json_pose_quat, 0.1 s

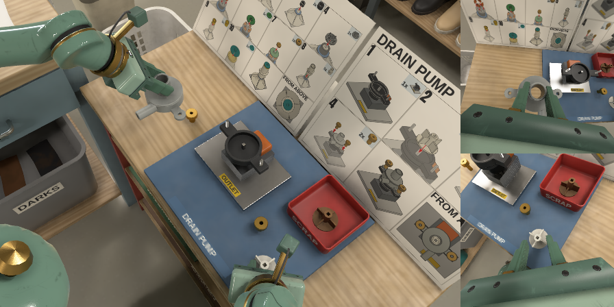R 454 -122 76, 47 26 -84, 49 -87 0, 36. L 592 239 184, 55 -26 -80, -43 -90 0, 30. Base. Camera 255 -184 831, 40 30 -87, 62 -78 2
{"right": {"position": [0.454, -0.122, 0.076], "rotation": [0.072, -0.930, -0.241, -0.270], "gripper": 0.036}, "left": {"position": [0.592, 0.239, 0.184], "rotation": [0.072, 0.925, -0.207, 0.311], "gripper": 0.030}, "base": [0.000, 0.000, 0.000]}

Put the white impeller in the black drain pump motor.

{"right": {"position": [0.463, -0.117, 0.060], "rotation": [0.074, -0.928, -0.249, -0.269], "gripper": 0.031}, "left": {"position": [0.592, 0.239, 0.183], "gripper": 0.021}}
